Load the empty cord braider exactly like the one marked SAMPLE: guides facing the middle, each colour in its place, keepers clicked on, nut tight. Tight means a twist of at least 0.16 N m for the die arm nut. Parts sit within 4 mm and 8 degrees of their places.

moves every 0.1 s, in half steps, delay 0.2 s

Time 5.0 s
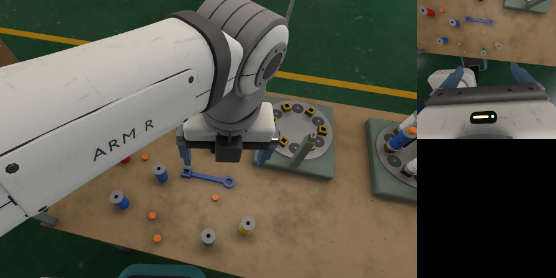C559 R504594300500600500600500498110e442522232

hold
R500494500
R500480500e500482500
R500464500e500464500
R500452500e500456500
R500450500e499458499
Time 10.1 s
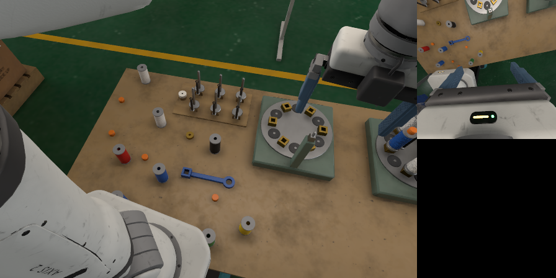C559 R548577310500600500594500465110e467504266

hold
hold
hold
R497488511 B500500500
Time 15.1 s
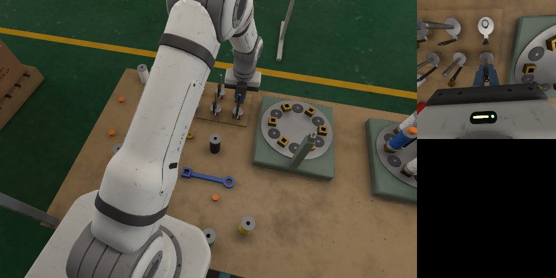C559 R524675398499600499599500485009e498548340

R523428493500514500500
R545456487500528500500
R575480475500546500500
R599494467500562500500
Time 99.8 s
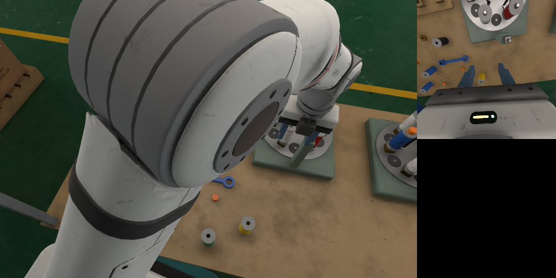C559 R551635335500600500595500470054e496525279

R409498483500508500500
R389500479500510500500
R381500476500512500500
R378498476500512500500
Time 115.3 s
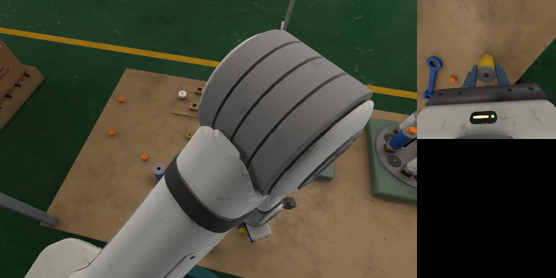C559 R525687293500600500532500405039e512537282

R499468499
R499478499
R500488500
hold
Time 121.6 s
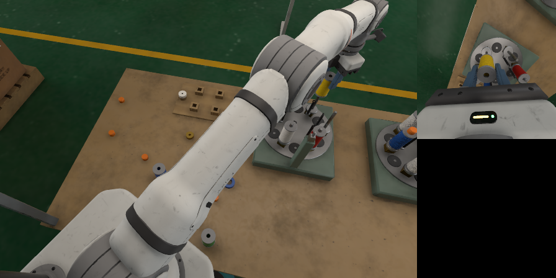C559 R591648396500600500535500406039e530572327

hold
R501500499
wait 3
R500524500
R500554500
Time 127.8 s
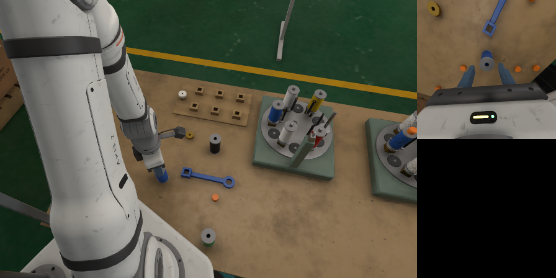C559 R458675334500600500534500406054e460525318

R497534497
R499548499
R500552500
R500542500500500500500
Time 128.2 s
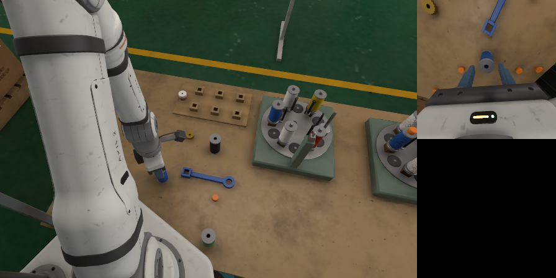C559 R458679334500600500534500406054e460528322

R500524500
R499510499
hold
hold
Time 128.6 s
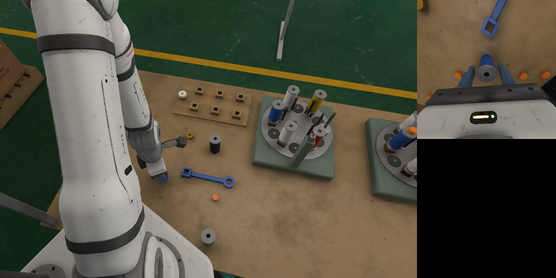C559 R458688334500600500534500406054e459535330

R500498500500500500460
R501498499500500500460
R501500499500500500460
R500500500500500500460
R500500500500500500490
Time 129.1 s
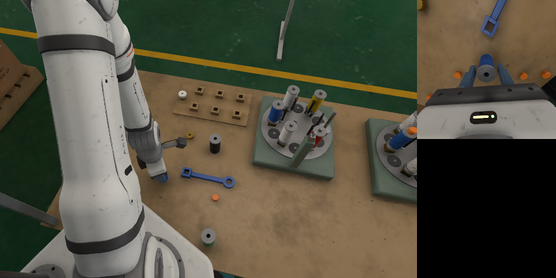C559 R458688334500600500534500406045e459536330

R500500500500500500490
R500500500500500500490
hold
hold
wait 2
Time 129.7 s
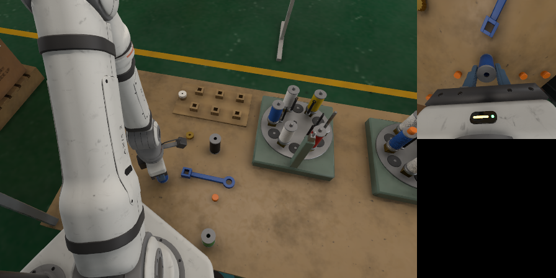C559 R458688334500600500534500406039e459536330

R500486500
R500468500
R501450499
R506436500
R524430508
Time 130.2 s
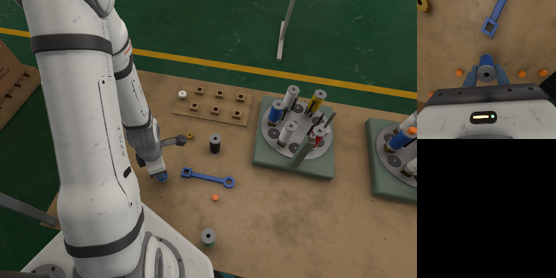C559 R458684334500600500534500406039e459533327

R547430514
R578432524500502500500
R603432530
R617432534499502499500
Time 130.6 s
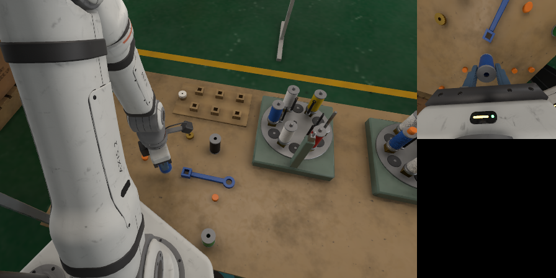C559 R463670335500600500534500406039e464521313

R623432534499502499500
R624430536500504497500
R626430537
R626430537499502499500
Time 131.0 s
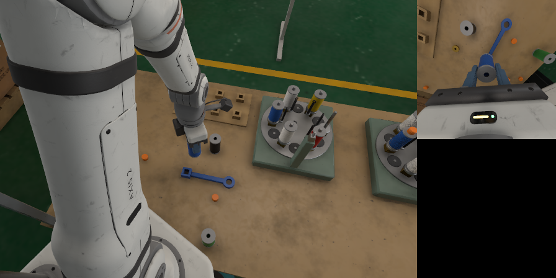C559 R487655342499600500533500406039e477514300

R626432537499502499500
R626436537
R626444537500502497500
R626464537499504499500
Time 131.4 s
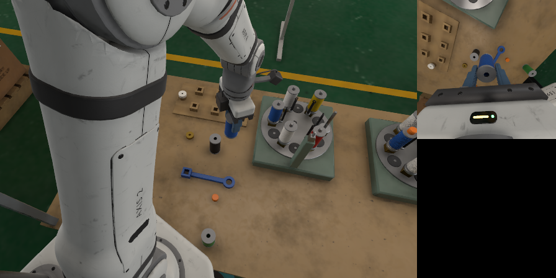C559 R517638351499600500531500405039e485513294

R624484536500504500500
R623496537
R623500537501502499500
R623500537500504497500
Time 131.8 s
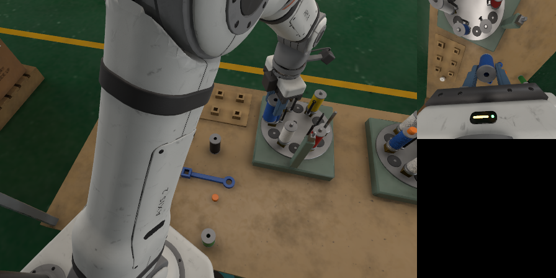C559 R543632359499600500529500404039e496518298

R624504536
R624514536
R623528537501502499500
R614546537501504499500
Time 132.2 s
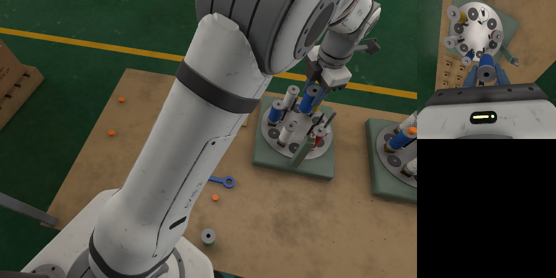C559 R570632367499600500527500404039e511529306

R602556532
R574548522
R546530515
R521514508
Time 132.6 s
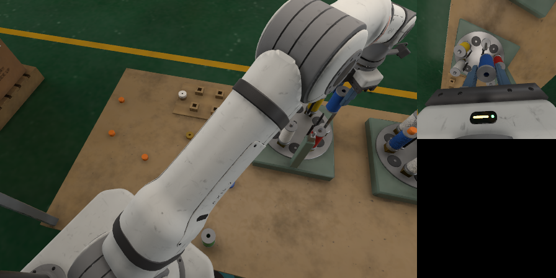C559 R593641374499600500525500403039e528549314

R506504503500502500500
hold
hold
hold
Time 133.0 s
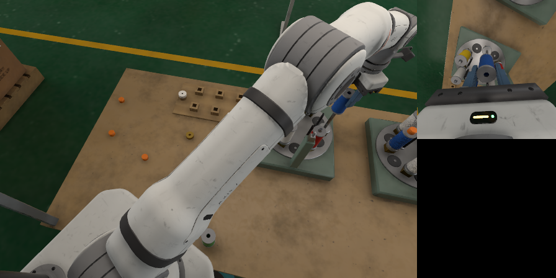C559 R597644375499600500525500403039e532557316

hold
R499500499
hold
R499498499
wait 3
R500502497
R500506497
R500512497
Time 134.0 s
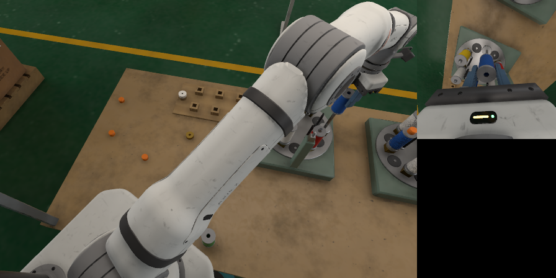C559 R597644375499600500525500403039e532556316

R500516500
R500514500
R500510500
hold
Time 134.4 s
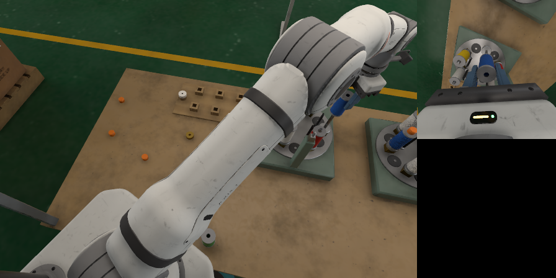C559 R597647375499600500525500403039e532557316

hold
hold
R500526500
R500556500
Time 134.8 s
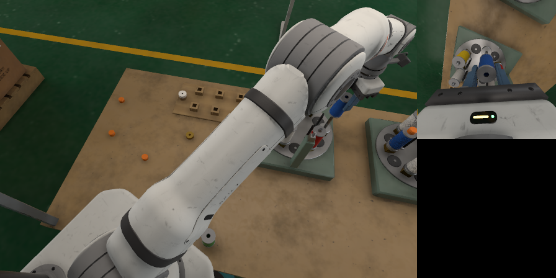C559 R597648375499600500525500403039e533558316

R500582500
R500588500
R499570499
R500540500
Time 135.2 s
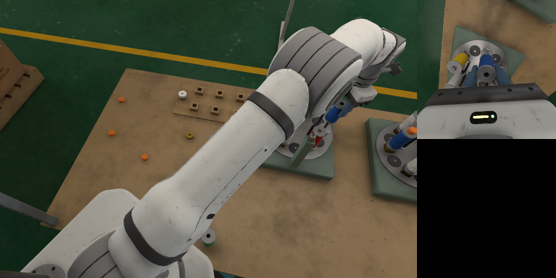C559 R597659375499600500525500403039e534563318

R499514499
R499502499
hold
R500500500
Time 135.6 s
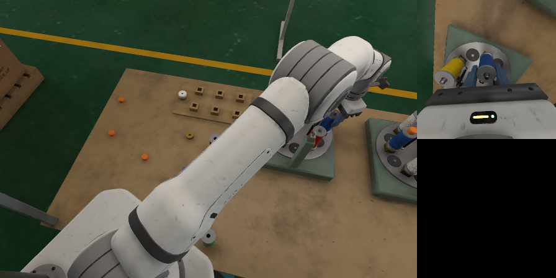C559 R597669375499600500525500403039e536568319

R500500500500500500515
hold
hold
hold
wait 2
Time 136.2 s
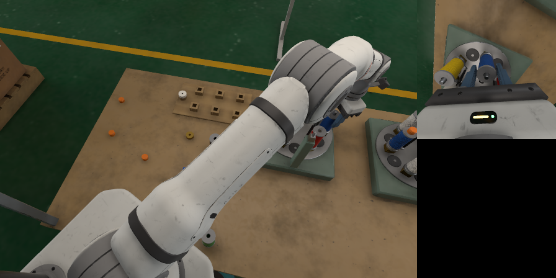C559 R597669375499600500525500403049e536568319

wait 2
R500490500
R500478500
R500466500
R499458499
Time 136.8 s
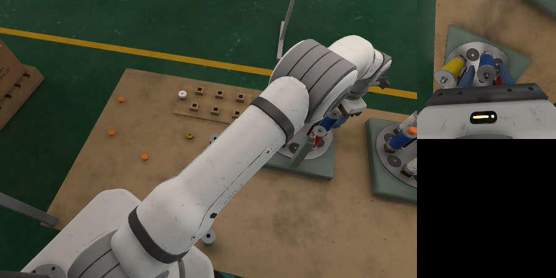C559 R597668375499600500525500403054e536568319

R500454500
R497454500
R486466502500498500500
R466480507500496500500
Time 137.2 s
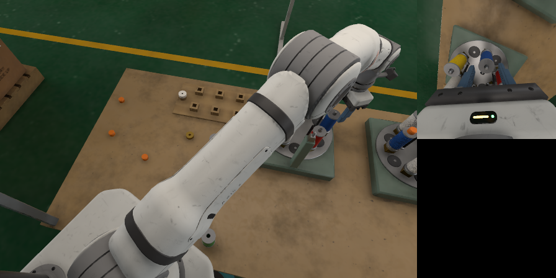C559 R597659375499600500525500403054e534563318

R436490515500494500500
R407496522500492500500
R385498526500492500500
R377498528500492500482
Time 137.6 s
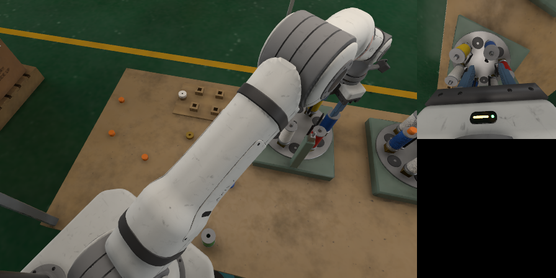C559 R587655377500600500528500404054e530556318

R374498528500490500500
R373500529500490500500
R373500529499490501500
R374498528499490501500
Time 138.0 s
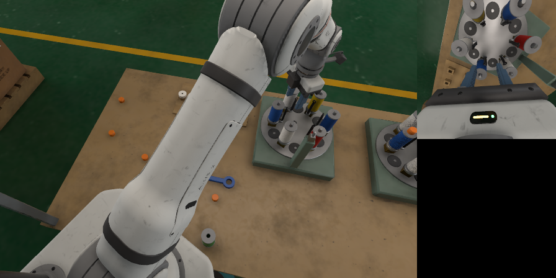C559 R561655383500600500534500406041e516545321

R374498528501490501500
R374498528501490501500
R374500528499490501500
R375500529499490501500
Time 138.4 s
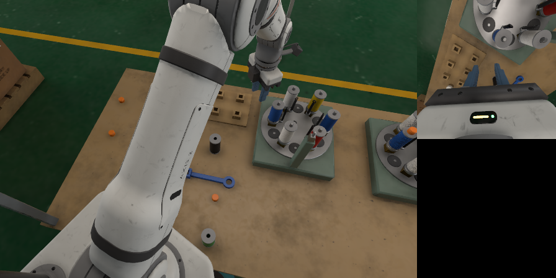C559 R533655389500600500541500409036e502538324

R375504529501490501500
R374508528501490501500
R374520528500490500500
R374532528500490500500
